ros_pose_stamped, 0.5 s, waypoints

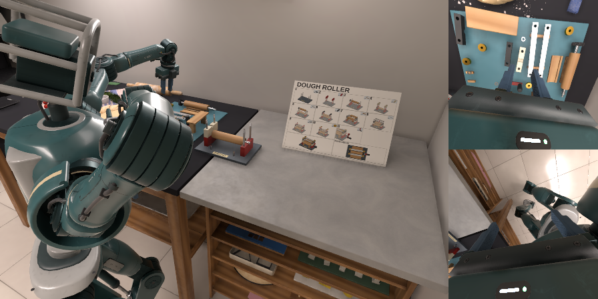R 198 -119 1133, 0 -1 -100, -84 -54 0, 110. L 411 642 1083, -10 18 -98, 86 51 0, 35. Base. Camera 137 -712 1573, 34 78 -52, 92 -39 0
right_pose: {position: {x: 0.1982, y: -0.1194, z: 1.1335}, orientation: {x: 0.877, y: -0.481, z: 0.001, w: 0.003}}
right_gripper: {position: 0.1100}
left_pose: {position: {x: 0.4113, y: 0.6421, z: 1.0827}, orientation: {x: -0.492, y: -0.865, z: -0.051, w: 0.089}}
left_gripper: {position: 0.0346}
base: {forward: 0.0000, left: 0.0000, turn_left: 0.000}

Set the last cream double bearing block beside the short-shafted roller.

right_pose: {position: {x: 0.1993, y: -0.1204, z: 1.1330}, orientation: {x: 0.876, y: -0.481, z: 0.000, w: 0.003}}
left_pose: {position: {x: 0.4125, y: 0.6410, z: 1.0830}, orientation: {x: -0.492, y: -0.864, z: -0.051, w: 0.090}}
base: {forward: 0.0090, left: -0.0119, turn_left: 0.014}
